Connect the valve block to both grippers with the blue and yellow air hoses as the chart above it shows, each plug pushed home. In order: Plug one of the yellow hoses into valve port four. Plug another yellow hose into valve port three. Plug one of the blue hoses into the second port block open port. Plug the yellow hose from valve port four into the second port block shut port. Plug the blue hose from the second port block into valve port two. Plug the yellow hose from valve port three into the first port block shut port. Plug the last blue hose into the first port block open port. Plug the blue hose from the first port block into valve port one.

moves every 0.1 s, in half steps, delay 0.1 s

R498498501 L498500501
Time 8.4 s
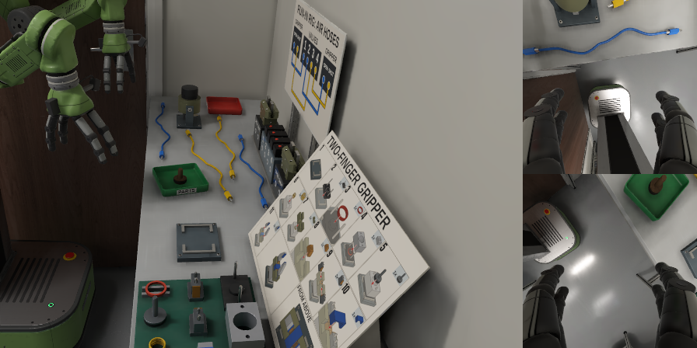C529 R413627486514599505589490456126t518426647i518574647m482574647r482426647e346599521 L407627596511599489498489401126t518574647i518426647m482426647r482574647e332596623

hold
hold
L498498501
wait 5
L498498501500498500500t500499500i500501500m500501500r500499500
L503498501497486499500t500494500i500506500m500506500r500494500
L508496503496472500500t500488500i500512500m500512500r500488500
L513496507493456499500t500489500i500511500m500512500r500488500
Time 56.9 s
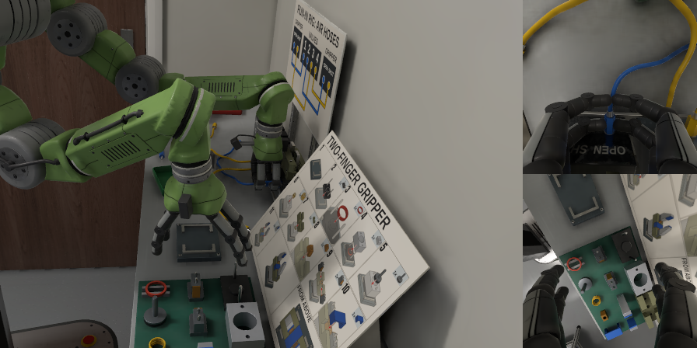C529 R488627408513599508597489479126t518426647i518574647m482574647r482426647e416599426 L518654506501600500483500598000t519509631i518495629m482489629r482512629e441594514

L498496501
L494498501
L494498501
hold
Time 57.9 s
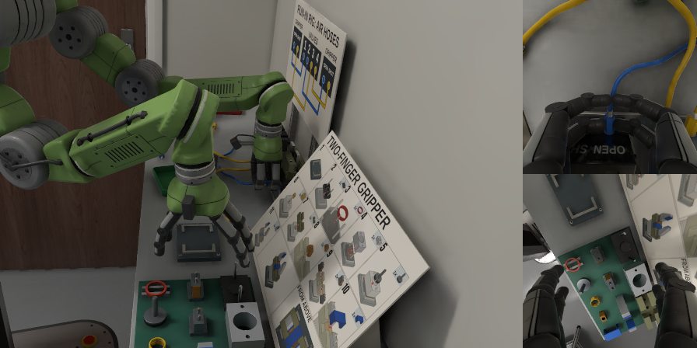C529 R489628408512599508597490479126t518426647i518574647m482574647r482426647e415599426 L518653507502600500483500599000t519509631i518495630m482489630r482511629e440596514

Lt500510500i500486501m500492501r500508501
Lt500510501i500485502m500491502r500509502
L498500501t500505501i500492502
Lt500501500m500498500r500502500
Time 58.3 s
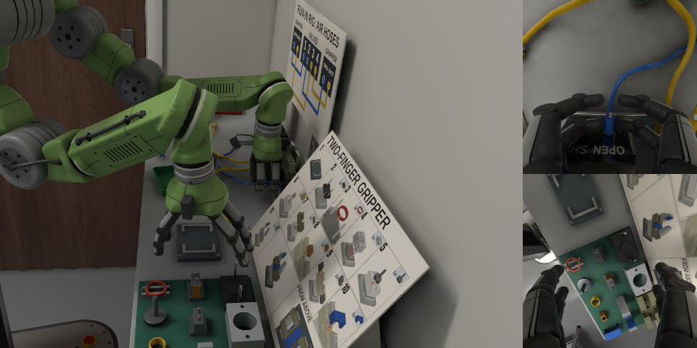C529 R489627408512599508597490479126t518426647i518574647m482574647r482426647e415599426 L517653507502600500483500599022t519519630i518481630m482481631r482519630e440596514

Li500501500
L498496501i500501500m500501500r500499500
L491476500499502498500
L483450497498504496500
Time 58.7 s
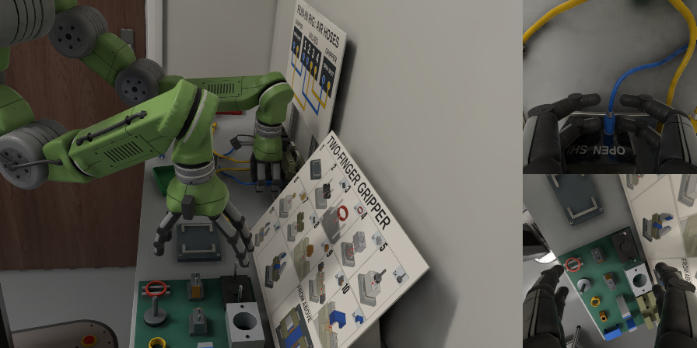C529 R489628408512599508597490479126t518426647i518574647m482574647r482426647e415599426 L518653507501600500483500599022t519519630i518481631m482481631r482520630e439596514

L470432479498518483500
L458424456496534464500
L450442427496546457500
L452468403503554461500
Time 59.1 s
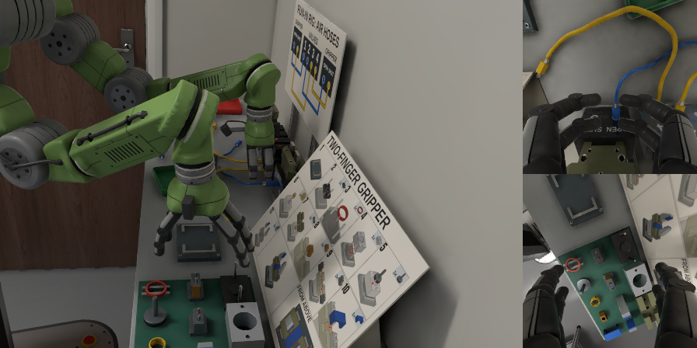C529 R489628408512599508597490479126t518426647i518574647m482574647r482426647e416599426 L512639500519598496500504600022t519519630i518481631m482481631r482519631e426607513

L460500393509556487500
L470524394515556517500
L482542415517548534500
L487554442514538538500
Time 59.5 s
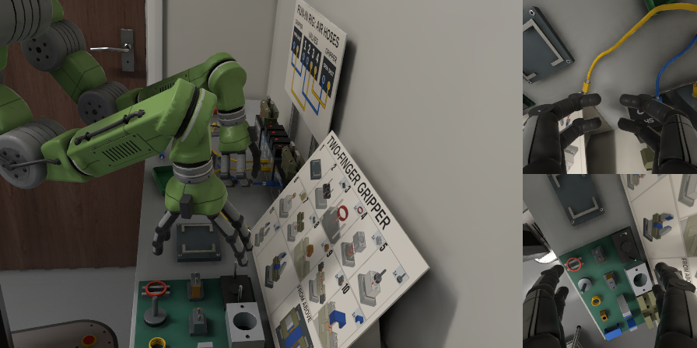C529 R489627408512599508597490479126t518426647i518574647m482574647r482426647e416599426 L504641479520598495538497592022t519519630i518481631m482481631r482519631e425606504

L488552468510526529500
L489546483504518518500
L492534493502510508500
L494522496
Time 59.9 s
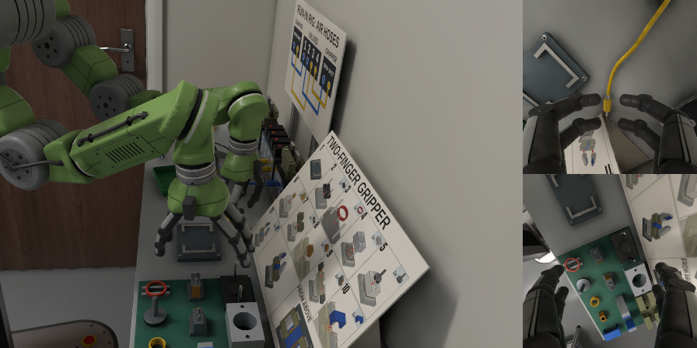C529 R489628408512599508597490479126t518426647i518574647m482574647r482426647e415599426 L503652472500600500554500584022t519519630i518481631m482481631r482519631e431601500

L495510498
L497506499
hold
hold
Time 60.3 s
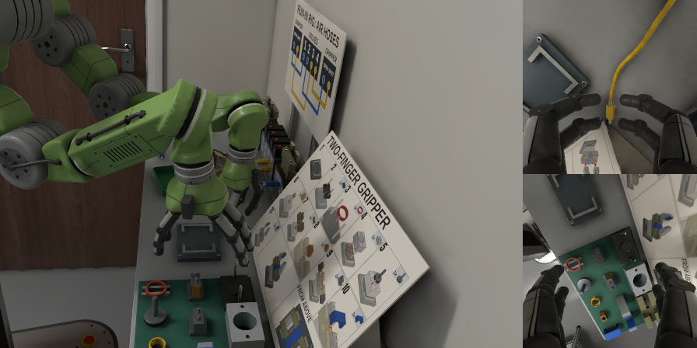C529 R489627408512599508597490479126t518426647i518574647m482574647r482426647e416599426 L502654472500600500555500584022t519519630i518481631m482481631r482519631e431601500

L499498503500500500500
L496498502
L496498502
L500508504
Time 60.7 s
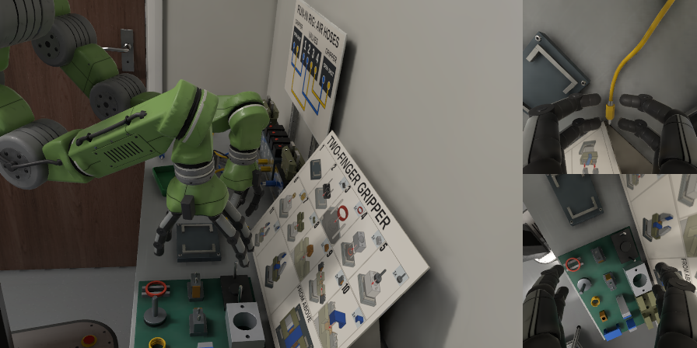C529 R489627408512599508597490479126t518426647i518574647m482574647r482426647e416599426 L502654472500600500555500584022t519519630i518481631m482481631r482519631e431601500

L502522508500502500500
L502530508
L500528504499502498500
L497524504
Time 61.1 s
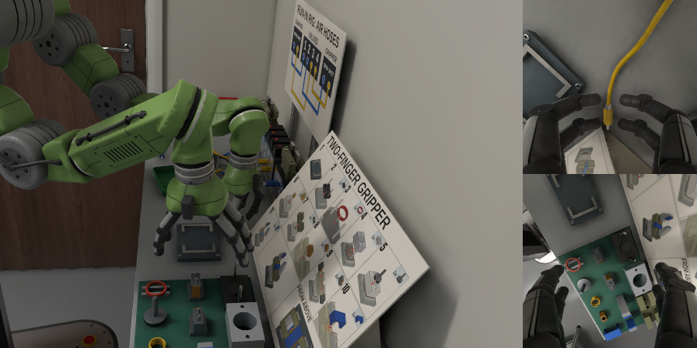C529 R489627408512599508597490479126t518426647i518574647m482574647r482426647e416599426 L503659473500600500556500583022t519519630i518481631m482481631r482519631e431601500

L496518502
L496510502
hold
hold
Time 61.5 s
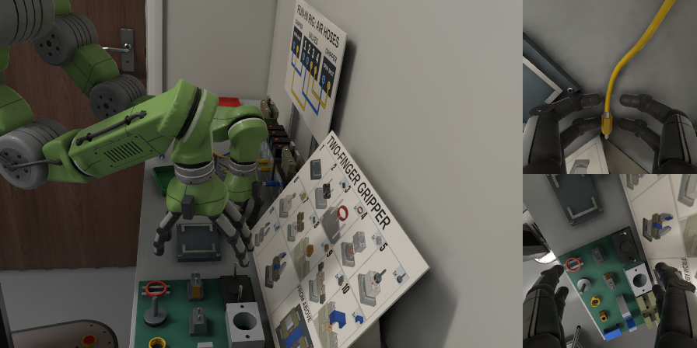C529 R489627408512599508597490479126t518426647i518574647m482574647r482426647e416599426 L503662473500600500556500583021t519519630i518482631m482481631r482519631e431602500

Lt500496500i500504500m500504500r500496500
Lt500495500i500505500m500505500r500495500
Li500505500m500505500r500495500
L496502502t500497500i500505500m500505500r500495500
Lt500497500i500505500m500505500r500495500
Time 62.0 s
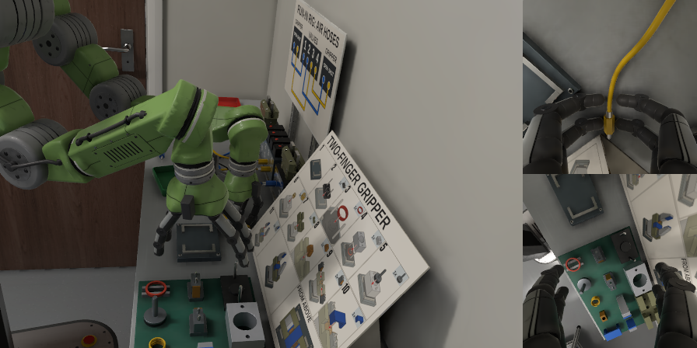C529 R489627408512599508597490479126t518426647i518574647m482574647r482426647e416599426 L503662473501600500556500583012t519515630i518487630m482485631r482515631e430602500

Lt500497500i500505500m500499500r500501500
Lt500497500i500505500m500499500r500501500
Lt500496500i500505500
Li500505500
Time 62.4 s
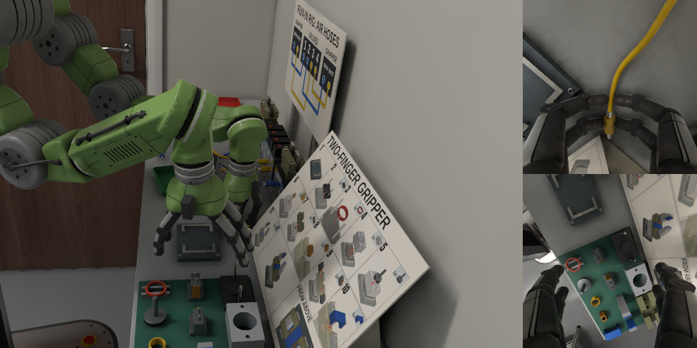C529 R489627408512599508597490479126t518426647i518574647m482574647r482426647e416599426 L503662473501600500556500583004t519512631i518491631m482485631r482515631e430602500

Lt500496500i500505500
Lt500496497i500508495m500508496r500492496
Lt500488491i500519486m500520488r500480488
Lt500481485i500527476m500528479r500472479
